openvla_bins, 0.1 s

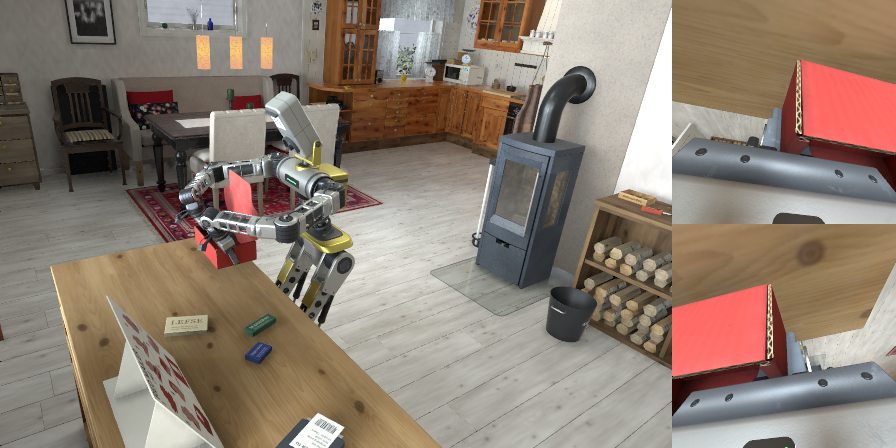R -520 48 2029, 29 76 58, -54 -36 76, 9. L -389 137 1848, 28 77 58, -55 -36 75, 9. Base. Camera 1795, 6 -91 -40

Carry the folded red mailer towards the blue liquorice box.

128 128 128 128 128 128 0 128 128 128 128 128 128 1 128 128 128
